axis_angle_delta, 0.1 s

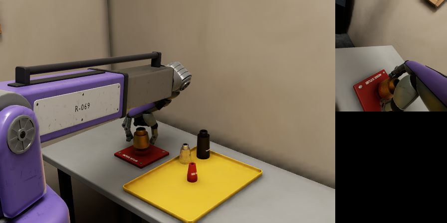R 601 389 860, 1 0 -100, -53 85 -1, 58, tips 15 11 122, 23 83 123, 6 84 123, -9 31 78, -18 32 70. Base. Camera -109 -681 1483, 56 73 -39, 79 -61 -1

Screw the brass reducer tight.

position: 0.0 -0.1 0.0; rotation: -0.01 0.02 1.00 30.7; gripper: 5.8; thumb: 0.0 0.0 0.0; index: 0.0 0.0 0.0; middle: 0.0 0.1 0.0; ring: 0.0 0.0 -0.1; little: 0.0 0.0 0.1
base: 0.0 0.0 0.0
